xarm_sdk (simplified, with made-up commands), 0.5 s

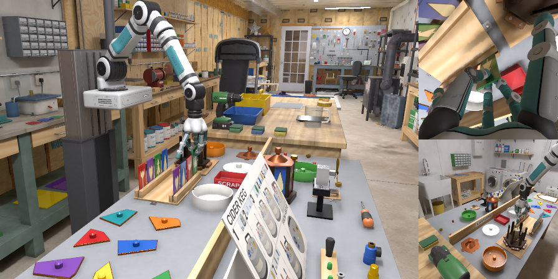R 558 -177 133, 0 0 -100, 100 1 0, 2, tips 0 -7 145, 104 -34 137, 6 8 147, -6 8 147, -104 -34 136. Base. Camera 1043 -1468 554, -30 92 -26, 95 31 1
arm.set_servo_cartesian([558.5, -176.8, 132.6, -180.0, 0.0, 90.7])
arm.set_gripper_position(10)
arm.move_thumb(0.0, -7.4, 145.5)
arm.move_index(104.2, -33.6, 136.6)
arm.move_middle(6.0, 7.5, 147.2)
arm.move_ring(-6.1, 7.5, 147.1)
arm.move_little(-104.2, -33.9, 136.3)
base.move(0.0, 0.0, 0.0)

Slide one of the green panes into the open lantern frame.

arm.set_servo_cartesian([557.2, -174.4, 236.7, -180.1, 0.0, 89.5])
arm.set_gripper_position(0)
arm.move_thumb(0.0, 3.4, 138.7)
arm.move_index(93.4, -30.1, 143.8)
arm.move_middle(-2.2, -3.0, 138.9)
arm.move_ring(2.4, -3.6, 138.9)
arm.move_little(-92.6, -30.4, 143.6)
base.move(0.1, 0.0, 0.0)
